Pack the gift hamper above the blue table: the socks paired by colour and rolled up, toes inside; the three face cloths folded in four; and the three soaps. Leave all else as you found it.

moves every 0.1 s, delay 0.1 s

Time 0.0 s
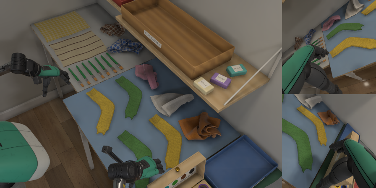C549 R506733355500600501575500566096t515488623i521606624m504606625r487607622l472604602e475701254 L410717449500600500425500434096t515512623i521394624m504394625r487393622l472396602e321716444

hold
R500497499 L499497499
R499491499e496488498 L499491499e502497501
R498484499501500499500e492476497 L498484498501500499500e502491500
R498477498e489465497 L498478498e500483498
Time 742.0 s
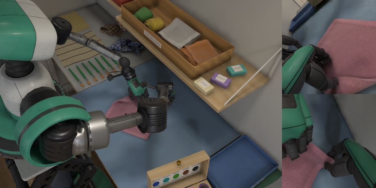C549 R530762463494599488529514595000t516543622i520557625m504556624r487553621l473555609e512668374 L497766470500600500434500575049t515487624i521422625m504423625r488422621l472420609e412675495

L497502503t501510499i500496500m500495500r500495500l500496500
L497501503i500497500m500497500
L496502503t501510499i500495500m500496500r500495500l501498500
L497502503m500497500l501498500
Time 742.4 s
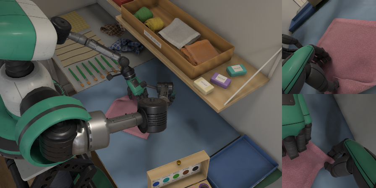C549 R530763463494599488529514595000t516543622i520557625m504556624r487553621l473555609e512668374 L497766471500600500434500575062t515494624i521418625m504418625r488417621l472415609e411675495

L497501503t500507500i500495500m500496500r500496500l501498500
L496501503i500496500m500496500
L496502503t500508500i500494500m500495500r500496500l500497500
L497502503t500506500i500497500m500497500r500497500
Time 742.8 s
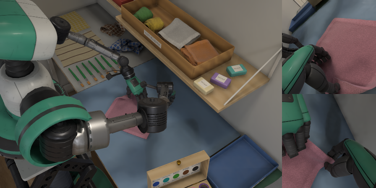C549 R530763463494599488529514595000t516543622i520557625m504556624r487553621l473555609e512668374 L496766472500600500434500575071t515499624i521413625m504413625r488413621l473413609e410675495

L497502503t500507499i500496500m500496500r500495500l500496499
L497502503m500496500l500495498
L496502503t500508499i500496500m500495500r500495500l499494498
L496501503i500496500
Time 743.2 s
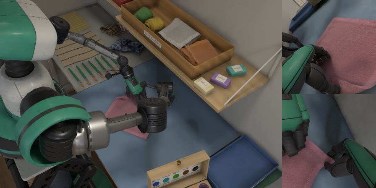C549 R530762463494599488529514595000t516543622i520557625m504556624r487553621l473555609e512668374 L495766473500600500434500575079t515502624i521408625m504408625r488407621l473408608e410675496

L497502503t501508499i500494500m500494500r500496500l499495498
L497502503
L497501503t501507499i500496500m501493500r500496500l500496498
L497501503i500497499
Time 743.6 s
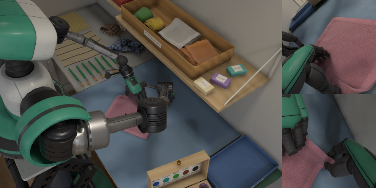C549 R530762463494599488529514595000t516543622i520557625m504556624r487553621l473555609e512668374 L494766474500600500434500575090t515507623i521402625m504402625r488403621l472403606e409675496

L497502503t501506499i500496500m501493500r500496500l500496498
L497502503i500498500m500495500
L497501503t501505498i500497500m500494500r500496500l500496498
L497501502t501503499
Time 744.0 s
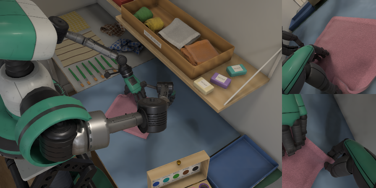C549 R530762463494599488529514595000t516543622i520557625m504556624r487553621l473555609e512668374 L493767475500600500434500575096t515513623i521398626m504395625r488398621l472399604e408676496

L497501502i500494498m500495500r500496500l500497498
L497501502t499498501r500497500
L498501502t499497501i500496498
Li500499500
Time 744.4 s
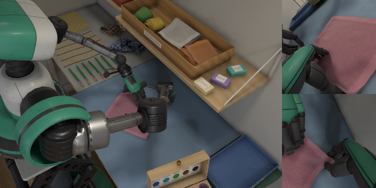C549 R530762463494599488529514595000t516543622i520557625m504556624r487553621l473555609e512668374 L492767476501600500434500575096t515514622i521393624m504390625r487393621l473398603e407676496

Li500501500m500501500
Lm500502500
Lm500503500
Lm500504500
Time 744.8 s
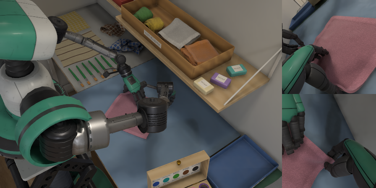C549 R530762463494599488529514595000t516543622i520557625m504556624r487553621l473555609e512668374 L492767476501600500434500575096t515513623i521394624m504390625r487393621l473398603e407676496

Lm500504501
Lm500504501
Lm500504501
Lm500505501
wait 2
Lm500504501
hold
Lm500504501
L499499501499500500500
L499497501497500498500
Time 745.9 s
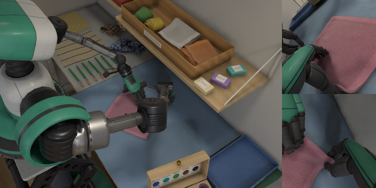C549 R530763463494599488529514595000t516543622i520557625m504556624r487553621l473555609e512668374 L492767476501600499434501575096t515513623i521394624m504394625r487393621l472398603e407676496

L499497501496500497500
L499497501496500497500t500497501i500502501m500503500r500502500l499500500
L499497501497500498500m500500499
L499498501t500495501i500504501m500500499r500502500l500501501
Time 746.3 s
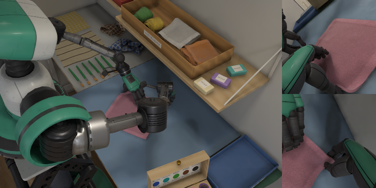C549 R530762463494599487529514595000t516543622i520557625m504556624r487553621l473555609e512668374 L492765476505600494434508575096t515511624i521396625m504398626r488395621l472399604e404677496

L499500501t500497501m500501500r500503500
L499500502t500497500i500504500m500502500l500502501
Lt500496501i500502501m500501500r500507500l500504502
L498499501t500491501i500504501m500502500r500507500
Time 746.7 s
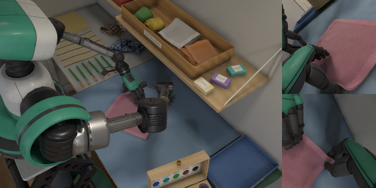C549 R530763463494599488529514595000t516543622i520557625m504556624r487553621l473555609e512668374 L491766477505600494434508575092t515507624i521400625m504399625r488398621l472400605e404678496

L498499501t500496500i500504500m500504500r500503500l500501500
L498500502t500499500i500501500m500501500r500502500l500501501
L499500502t500494500i500502500m500503500r500503500l500502501
L498500502t500498499m500504500r500505500l500504502
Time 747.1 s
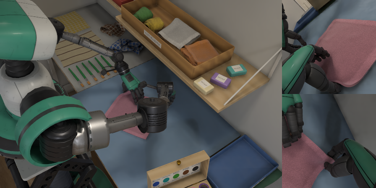C549 R530763463494599488529514595000t516543622i520557625m504556624r487553621l473555609e512668374 L491766478505600494434508575083t515501625i521403626m504401625r488404621l472404606e403677497

Lt500498499i500503499m500505500r500505500l500501501
L498500502t500498499i500504499m500505500r500505500l500504501
L498500502t500496500m500505500r500504500l500504501
L498500502t500494500i500505500m500505500r500505500l500504501
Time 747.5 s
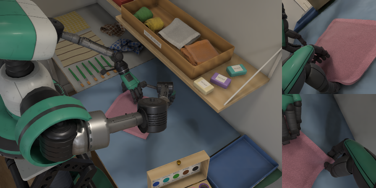C549 R530763463494599488529514595000t516543622i520557625m504556624r487553621l473555609e512668374 L490766479505600494434508575073t515496624i521409625m504408625r488411621l473411609e403677497

L498500502i500506500m500505500l500501500
L498500503t500495500i500506500m500505500r500505500l499501499
L497500503t500496500i500506500m500505500l499499499
L497499502t500495500i500506500m500505500r500505500l499498499
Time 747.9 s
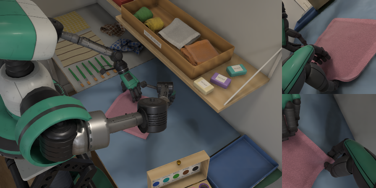C549 R530763463494599488529514595000t516543622i520557625m504556624r487553621l473555609e512668374 L489766480505600494434508575060t515490624i521416625m504415625r488416621l473417611e402677497

L498499501t500496500m500505500l499497498
L498500502t500498500i500501500m500501500r500504500l499499498
L498500502t500493500i500504500m500502500r500505500l499504498
L498500502t500497500i500504500m500504500l499497498
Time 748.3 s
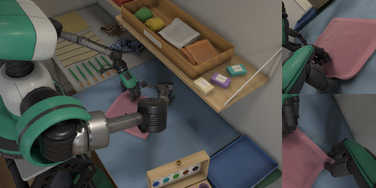C549 R530763463494599488529514595000t516543622i520557625m504556624r487553621l473555609e512668374 L488766480505600494434508575053t515487624i521420625m504418625r488421621l473418611e401677497

L498500502t500496500i500505500m500505500r500504500l500500499
L498500503t500496500i500505500m500505500r500504500l500504500
L498500503i500505500m500505500r500504500l500505500
L498500502501500500500t500496500i500504500m500505500r500505500l500505500
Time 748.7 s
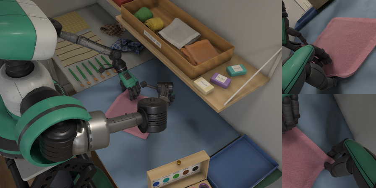C549 R530763463494599488529514595000t516543622i520557625m504556624r487553621l473555609e512668374 L487766482505600494434508575040t515480624i521427625m504425625r488427621l472422609e400677497

L498500502t500497500i500504500m500505500l500505500
L498499502501500501500t500497500i501504500m500505500r500505500l500505500
L498500502501500501500t499496500i501504500m500505500l500505500
L498500502501500501500i500504500m500505500r500505500l500505500
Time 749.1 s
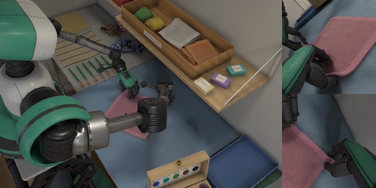C549 R530763463494599488529514595000t516543622i520557625m504556624r487553621l473555609e512668374 L487766483504600495434506575030t515477624i521432625m504431625r488433621l472428609e400677498

L498500502501500501500t500496500i500504500m500505500l500505500
L498500502502500501500t500496500i500504500m500505500r500504500l500505500
L498500502t500496500i500504500m500505500r500503500l500505500
L498499502501500501500t500496500i500504500m500505500r500505500l500505500
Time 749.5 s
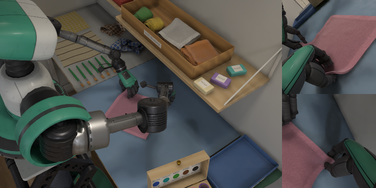C549 R530763463494599488529514595000t516543622i520557625m504556624r487553621l473555609e512668374 L486766483503600497434504575021t515473624i521436625m504437625r488437621l472433609e400676498

L498499502t500496500i500505500m500505500r500505500l500505500
L498500502t500496500i500505500m500505500r500505500l500505500
L498500502t500495500i500505500m500505500r500505500l500505500
L498499502t500495500i500505500m500505500r500505500l500505500
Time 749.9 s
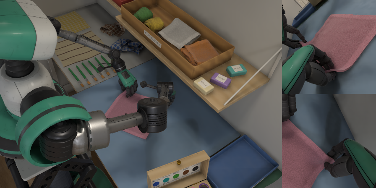C549 R530763463494599488529514595000t516543622i520557625m504556624r487553621l473555609e512668374 L485766484502600498434503575010t515468624i521442625m504443625r488443622l472440609e400676498

Lt500495500i500505500m500505500r500505500l500505500
Lt500495500i500505500m500506500r500505500l500505500
L500500500t500495500i500506500m500506500r500505500l500505500
Lt500493500i500506499m500506499r500505500l500505500
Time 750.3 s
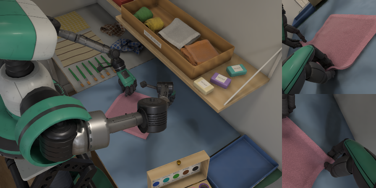C549 R530763463494599488529514595000t516543622i520557625m504556624r487553621l473555609e512668374 L485766485502600497434503575002t515465625i521447626m504448627r488450622l472447609e399676498

Lt500494499i499504499m500504498l501504500
Lt501486495i499508497m500507496
Lt502479493i499511496m501509496
Lt502476491i499513495m501510495
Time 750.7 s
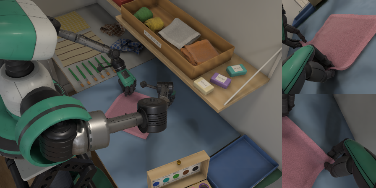C549 R530763463494599488529514595000t516543622i520557625m504556624r487553621l473555609e512668374 L485766485502600497434503575000t515464626i522449626m503448627r488453622l473451609e399676498

hold
R499498499501500500500 L499498500500502501500
R499497498 L499497499501505501500
R499496497502500499500 L499494498501508501500
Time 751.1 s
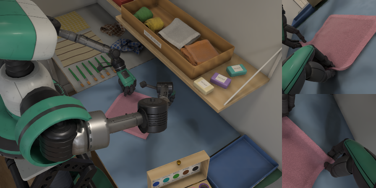C549 R530762462494599488529513595000t516543622i520557625m504556624r487553621l473555609e512668373 L484765485501600498437502577000t515463626i523450626m503448627r488453622l473451609e400676498

R498495495503500498500 L498492497502510501500e505495501
R497493494503500498500 L497491497502512501500e506493502
R497492494503500499500 L497491496501512501500e506493501
R497493493503500499500 L496491495501512501500
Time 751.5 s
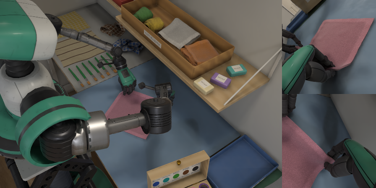C549 R529760461497600492529508595000t516543622i520557625m504556624r487553621l473555609e514665371 L484762484500600500448500586000t515463626i523450626m503449627r488453622l473451609e401674499

R496492494503500499500 L497489495502512500500
R495493493503500499500 L496490493502512500500
R496492492503500498500 L495489492501512500500
R496492491503500498500 L495489492501512500500
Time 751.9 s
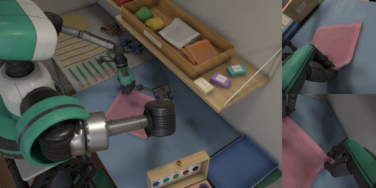C549 R528757458498600497529503596000t516543622i520557625m504556624r487553621l473555609e517662366 L482758481500600502464498593000t515463626i523450626m503449627r488453622l473451609e403672499

R495493491503500499500e505494486 L496490491502512499500
R495493490503500499500e505496485 L495491491502512500500
R495493490503500499500e505498483 L495491490501512500500
R494494490503500499500e504501482 L495492490502512500500
